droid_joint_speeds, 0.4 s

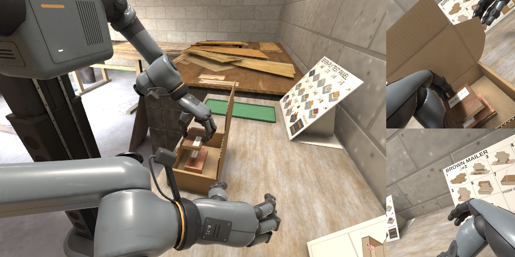R joints 11 60 -33 104 77 -13 50, 605 -208 153, 20 86 -47, 97 -22 0, 70, tips 17 4 124, 28 90 125, 6 90 125, -16 90 121. L joints 23 32 -63 121 -1 -88 73, 454 16 115, 0 0 -100, -100 2 0, 51, tips 16 -9 123, 26 -77 124, 6 -77 125, -14 -42 56. Torso joints 735. Base. Camera 573 -459 454, -22 82 -53, 96 26 0

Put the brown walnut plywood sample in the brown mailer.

[0.01, 0.01, -0.01, -0.01, 0.04, 0.01, -0.03, 0.27, 0.000, 0.000, 0.000, 0.000, 0.000, 0.000, 0.000, 0.000, 0.000, 0.000, 0.000, 0.000, 0.04, -0.07, -0.02, -0.06, 0.00, -0.02, 0.01, 0.62, 0.000, 0.000, 0.000, 0.000, 0.000, 0.000, 0.000, 0.000, 0.000, 0.000, 0.000, 0.000, 0.000, 0.000, 0.000, 0.000]
